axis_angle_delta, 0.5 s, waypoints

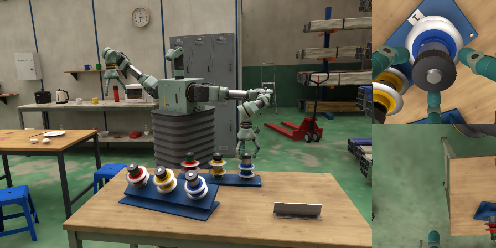R 373 -256 463, 0 0 -100, 0 100 0, 142, tips 0 -82 147, 71 41 147, -71 41 147. L 120 586 147, 0 0 -100, -38 93 0, 64, tips 0 40 146, 35 -20 146, -35 -20 146. Base. Camera 1341 1415 647, -68 -70 -21, -71 70 -5

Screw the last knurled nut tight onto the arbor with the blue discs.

right position: 0.0 0.0 0.0; rotation: 0.97 0.24 0.03 0.1
left position: 0.0 0.0 0.0; rotation: 0.00 0.00 1.00 66.3; thumb: 0.0 0.0 0.0; index: 0.0 0.0 0.0; middle: 0.0 0.0 0.0
base: 0.0 0.0 0.0
